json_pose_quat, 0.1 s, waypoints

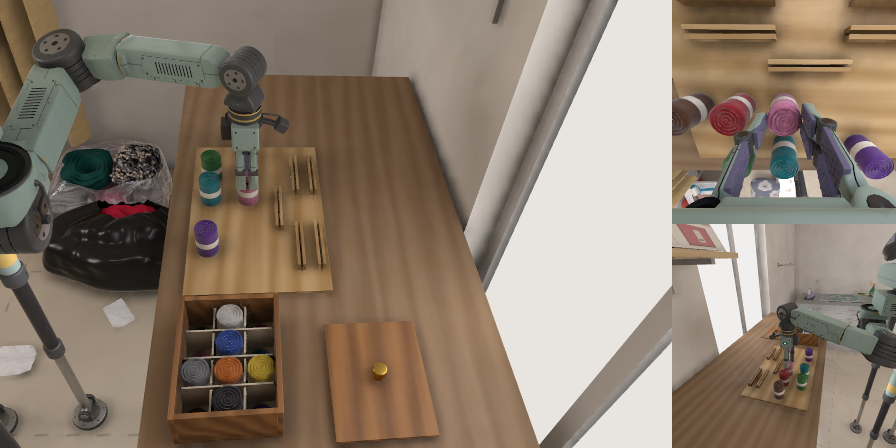R 602 238 84, 0 0 -100, 0 -100 0, 43. Base. Camera 627 -675 887, 13 68 -72, 99 -10 8
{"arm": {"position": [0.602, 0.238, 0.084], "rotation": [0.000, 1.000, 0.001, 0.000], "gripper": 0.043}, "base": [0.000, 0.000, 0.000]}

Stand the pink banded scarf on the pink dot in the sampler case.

{"arm": {"position": [0.602, 0.238, 0.095], "rotation": [0.002, 1.000, -0.001, -0.001], "gripper": 0.038}}
